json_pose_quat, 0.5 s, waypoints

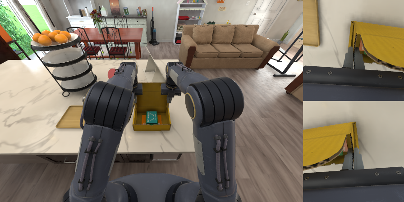R 531 -108 191, 5 0 -100, -5 -100 0, 2. L 531 106 190, 5 0 -100, 5 -100 0, 2. Base. Head 0 46. Camera 55 0 683, 70 0 -72, 0 -100 0
{"right": {"position": [0.531, -0.108, 0.191], "rotation": [0.000, -0.999, 0.025, -0.024], "gripper": 0.002}, "left": {"position": [0.531, 0.106, 0.190], "rotation": [0.000, 0.999, 0.027, 0.023], "gripper": 0.002}, "base": [0.000, 0.000, 0.000], "head": [-0.001, 0.800]}

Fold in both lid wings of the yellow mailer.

{"right": {"position": [0.497, -0.107, 0.165], "rotation": [0.007, -0.982, 0.035, -0.187], "gripper": 0.000}, "left": {"position": [0.496, 0.104, 0.164], "rotation": [0.006, 0.982, 0.036, 0.186], "gripper": 0.000}, "head": [-0.002, 0.800]}
